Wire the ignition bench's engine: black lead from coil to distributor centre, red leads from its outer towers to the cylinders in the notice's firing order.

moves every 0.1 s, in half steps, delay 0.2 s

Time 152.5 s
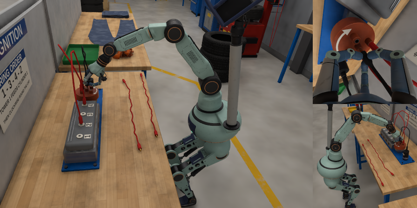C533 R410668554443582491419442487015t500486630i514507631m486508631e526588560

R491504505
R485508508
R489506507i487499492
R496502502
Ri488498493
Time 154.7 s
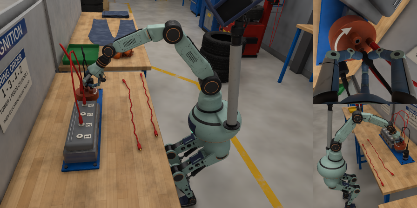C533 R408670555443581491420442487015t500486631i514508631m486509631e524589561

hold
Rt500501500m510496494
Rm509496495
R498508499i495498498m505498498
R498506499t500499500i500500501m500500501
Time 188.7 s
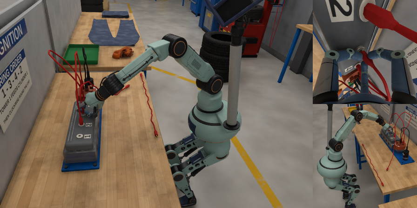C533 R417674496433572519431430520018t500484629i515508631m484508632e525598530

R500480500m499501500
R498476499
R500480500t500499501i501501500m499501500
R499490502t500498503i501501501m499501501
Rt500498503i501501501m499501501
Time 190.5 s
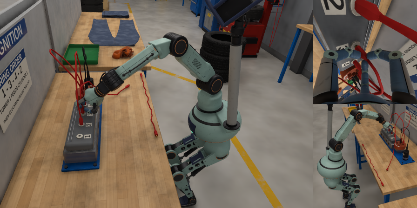C533 R417668496433572519431430520015t500481632i511507633m487507633e526596530

Rt500504499i496498497m506497497
Rt500507497i492495493m510495494
Rt500508496i489494492m513494492
Rt500506497i491495493m510495494
Rt500502499i494497496m506497496
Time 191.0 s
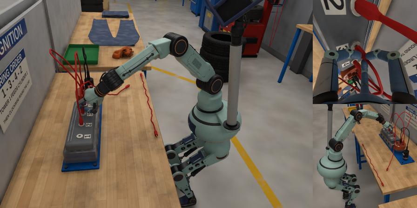C533 R417668496433572519431430520011t500483631i510505633m488506632e526596531

Rt500501500m506498496
Rm506498497
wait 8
R498506499t500502500m507497496
R500510497m506497496
R500514497m507497496
R498520499t500502500i492496495m508496495
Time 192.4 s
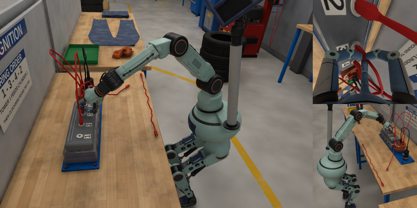C533 R417668496433572519431430520011t500485630i510505633m488506633e526596530

R498524499
R500528500t500502500i491494494m509494494
R500530500t500502499i489493493m511493493
R500534500t500502499i488492492m512492492
R500536500t500502499i487491490m513491491
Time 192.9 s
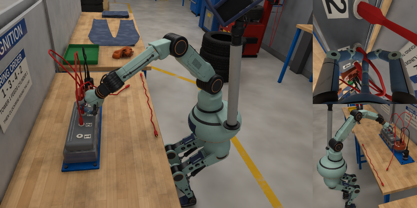C533 R417670496432571518432430520013t500487630i511508634m487509634e525597530

R500536500m514490490
Rt500502500i486489489m515489490
R497526500m516489490
Ri484488488m516488489
Rt500503499m517488488
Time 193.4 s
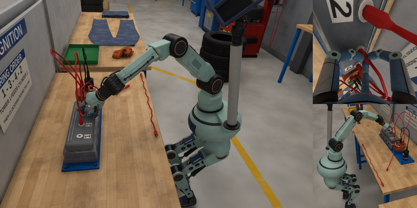C533 R418673495432571518432430520013t500489628i511510634m486510633e525597530

Rt500504499i483487487
Ri482487486m518487487
Rt500505498m519487486
R497524500t500504498i486489489m515489490
R497518500t500501499i495496497m506496497
R497508500t500499500i501500500m499500500
R501500498500500497500t500496500i502501500m497501500
R510490498t500494501i504503500m496503500
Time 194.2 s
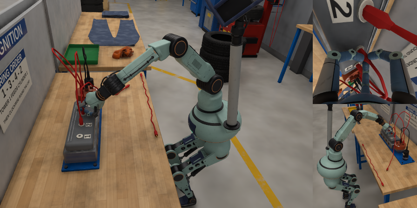C533 R418673495433571519431430520013t500489627i512510633m486511633e525597530

R530484492t500492503i509504500m494502500
R553478487501500498500t500493503i507502499m496500499
R566470495505498497500t500495503i504500499
R568462515514496493500t500497502
R556474552526490485500i500499500
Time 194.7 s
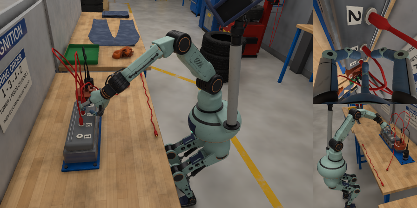C533 R426669494434572519430431519029t500480631i520513633m480512633e529593530

R542492584538486477500t500499501
R532502599542484472500
R530504601540484471500
R532504602537484468500
R531504604535484464500
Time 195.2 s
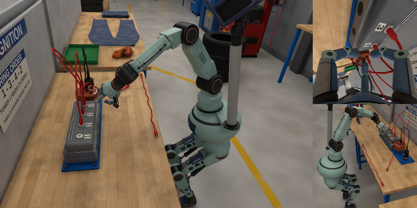C533 R440665512443576533418443491030t500478633i520512633m480512632e538584538

R529504605534482463500
R529504605531482460500
R526506606527482458500
R524508606526482457500
R521510606523482457500
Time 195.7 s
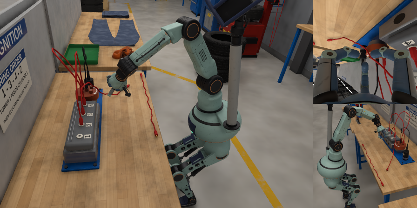C533 R449666541463579549409480464030t500478633i520512633m480512632e541580546

R518512606519480456500
R515514607516480456500
R511516608513480456500
R505518606509482455500
R502520606506482453500
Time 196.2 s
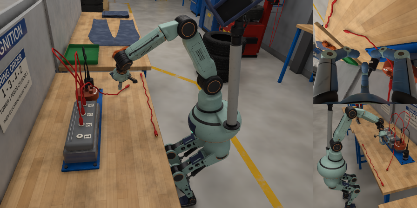C533 R455670570485580558419524447030t500478633i520512633m480512632e538580552

R498524605502482454500
R495526605499480457500
R492526606495480459500
R494530604492482460500
R495538590493484465500
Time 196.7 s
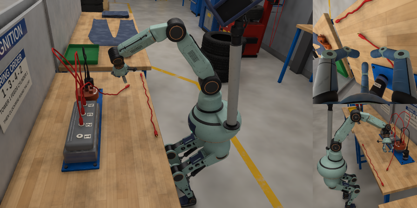C533 R456676600509580559446554435030t500478633i520512633m480512632e528586560

R500548575493486474500
R503560555496492486500
R505566535499496494500
R505560519500498497500
R505550512
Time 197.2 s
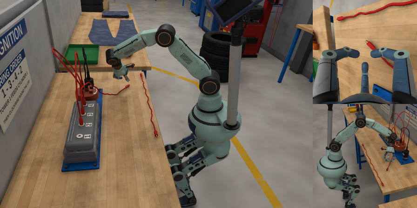C533 R456689620523580556468560427030t500478633i520512633m480512632e517597570

R503528505
R502508501
hold
hold
R506514505500504500500
R511526512500510500500
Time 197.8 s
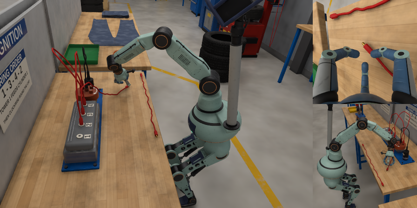C533 R457697623523580556469560426030t500478633i520512633m480512632e513602572

R511532515500510500500
R508534512500508500500
R508530509
R505522507
R503512503
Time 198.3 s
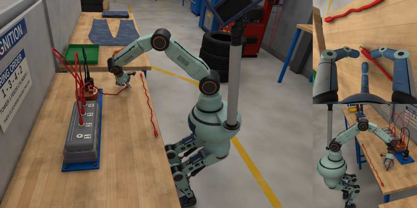C533 R459704625527580554465560429030t500478633i520512633m480512632e511605574

hold
hold
hold
R497508500t500505500i496497500m504498500
R497516500
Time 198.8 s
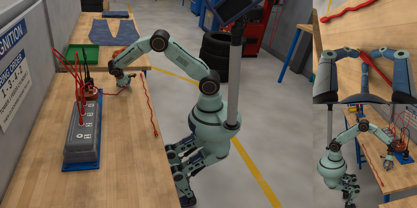C533 R460707626527580554464560429030t500478633i520512633m480512632e510607575

R500516500i495498500m504498501
Rt500499500i495499500m504499501
Ri495499500m504499501
Ri495499500m500502500
Rt500502499i498501499m503502499
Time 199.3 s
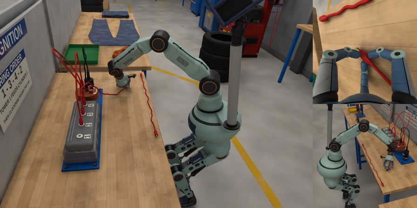C533 R459708626526580554464560429021t500479632i515507633m484507632e509607575

Rt500504498i496500497m505501497
hold
hold
Rm505501499
R503510503
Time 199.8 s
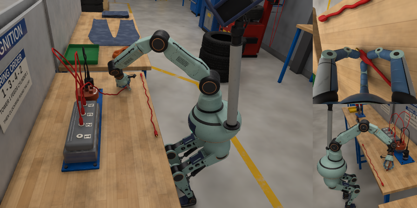C533 R459708626526580554464560429020t500479631i514506632m484506631e509607575

R503498503
R503484503
R502470501t500501501i496499498m505499498
R500464500i495499498m506498497
R500462500t500501500i494498497m507497496
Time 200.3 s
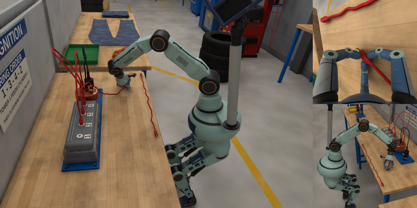C533 R460706626527580554464560429018t500482630i514506632m484508632e510606575

R500462500t500502499i493498496
R498476499
Ri492498496m507498496
R500500500
Ri492499496
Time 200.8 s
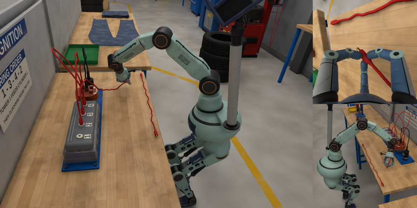C533 R460697626527580554464560429017t500483631i514506632m485506632e513602574

hold
hold
Rt500500501
Rm508498495
hold
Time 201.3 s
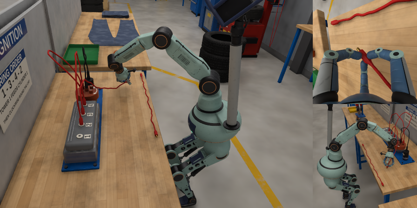C533 R460698626527580554464560429016t500483630i514506632m485506632e513602574

Ri492499495
R498498499499500502500t500501500i491499495m509498495
R495482491497504510500t500502499i489498493m511497493
R493462481493510520500i489497493
R487438468488514529500m512497493
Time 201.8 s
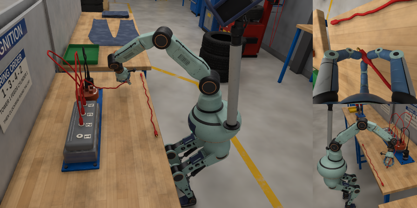C533 R459697626526580553463560429016t500483631i514506632m485506632e513602574

R481420458484518538500t500502499
R480412452481520544500
R479410451479522547500i488498493
R477416444479522547500i488498492
R471422434479524547500t500501500
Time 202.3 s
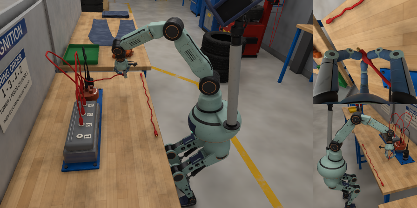C533 R454678615504592540436533430016t500484630i514506632m485506632e526588571

R468436423476524548500m512497492
R468448416474524546500
R467462412474522543500
R464474410474522541500m512498492
R463486407470522535500
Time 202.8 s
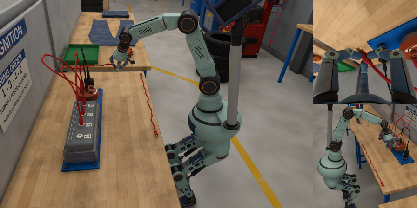C533 R445660594468592523417485446016t500484630i514506632m485506632e544576565

R461494403467520533500t500500501i487498492m513498492
R462500405467520530500
R461502403466520529500
R459504409465518526500
R457508414466516521500
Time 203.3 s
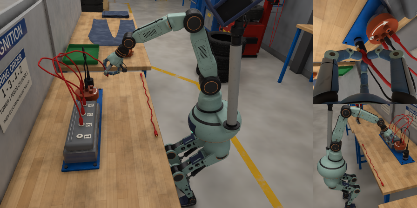C533 R434657568443582507420447473016t500484630i514506632m485506632e549574561

R452516436474510515500
R445522459484506510500
R447524479
R458520491
R476512498
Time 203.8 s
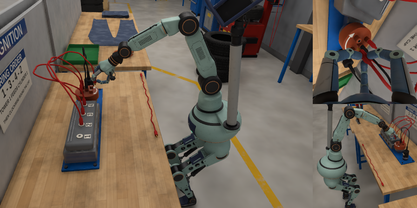C533 R420660550431573496427431496016t500484630i514506632m485506632e542577559

R489504501
R497500500t500500501i487498491
hold
hold
Ri487499492
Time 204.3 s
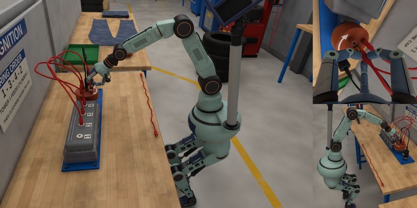C533 R415662550431572496428431496016t500483631i514506632m485506632e536581558

Rm513499492
hold
hold
hold
R501510498501500498500
R503518497502500494500
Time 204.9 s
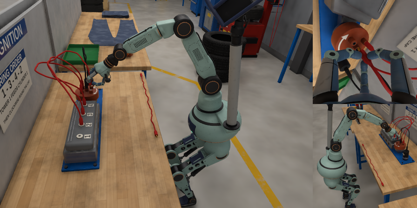C533 R415662550431572496428431496016t500483632i513507632m485506632e536581558

R503518497502500491500
R503514497502502491500
R503510497
hold
hold
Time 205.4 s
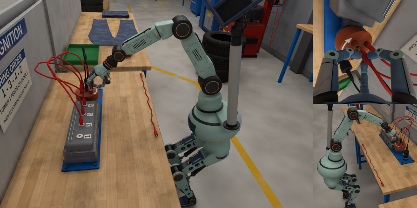C533 R416666549435576497424435495016t500483632i513507632m485506632e534582557

hold
Ri488497492
hold
R496504502m514500492
R492508506
R491510508
hold
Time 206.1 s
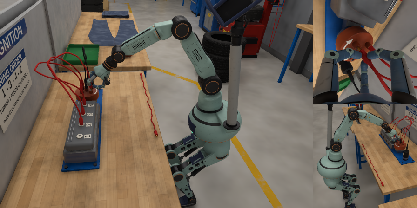C533 R416667549435576498424435496017t500483632i514507632m485507632e534583557

Rt500504497i490495494m510496494
hold
hold
Rt500502498i490496493
hold
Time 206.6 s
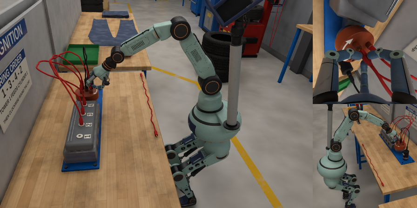C533 R415668550435576498424435496015t500485630i514507632m485506632e532583558

R500502500t500501499
R501506498t500501500m511498493
R503510497t500500501i489496493
R503514497
R501518498
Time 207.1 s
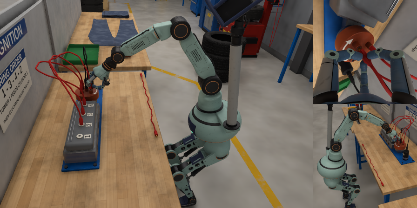C533 R415668550435576498424435496015t500485629i514506631m485506631e532583558

R500520500
R500520500i489497494
hold
hold
Rt500500501
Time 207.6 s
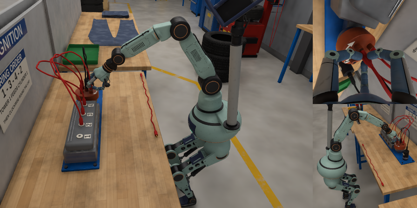C533 R415670549435576498424435496015t500485629i513507631m485507631e532584557

hold
R498510499i494498497m506498497
R498508499t500500499i499500500m501500500
R498506499t500498500i502501500m498501500
R498502499t500495500i504502500m497502500
R497494500t500496500
R499486502499500504500
R502480501499502507500m499501500
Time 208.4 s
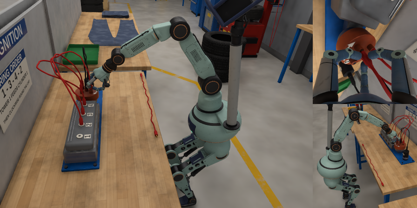C533 R415670549435576498424435496021t500482630i516508631m482508631e532584557

R502476501498502509500i501501500
R500480500496502507500t500498502i502502501m500501501
Rm500502501
Rt500497502m500502501
Rt500498502i501501501
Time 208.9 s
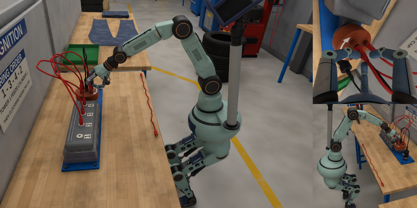C533 R415665550431572497428431498026t500480630i518510631m481510631e535582558

Rm499501501
Rt500505501i496498501m503498501
R500500503i496498500
Rt500505500i495497500m504498500
Rt500498500i495497500m504497500
Rm504497500
Ri495497500m504497500
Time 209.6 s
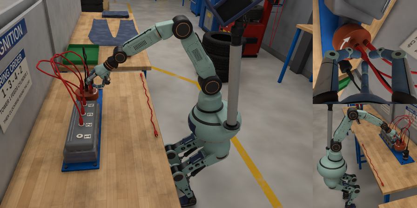C533 R415665550431572497428431498021t500482633i516509633m484509633e535582558

Ri495497500m505498500
Ri495497500m505498500
Rt500502499i499499499m501500499
Rt500505498i495498496m505498496
Rt500508497i491495493m509496494
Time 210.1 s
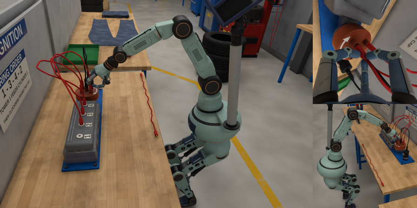C533 R415665550431572497428431498015t500479633i510506634m488506634e535582558

Rt500509496i488494491m512494492
hold
Ri488493491
hold
hold
R497506500t500509496i484491487m515492488
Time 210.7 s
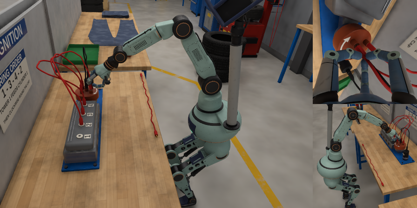C533 R415665550431572497428431498010t500484630i510505633m489506633e535582558

R497510497t500509496i483490486m516491487
R498516499m517491486
R500522500i482491486
R500528500
R500532500
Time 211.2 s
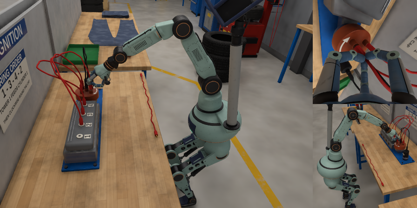C533 R415665549430572497428430498005t500492626i510504633m489505633e535582558

R502536501t500502501
R502540501
R500540503t500502501m519490486
R500544503
R500542503
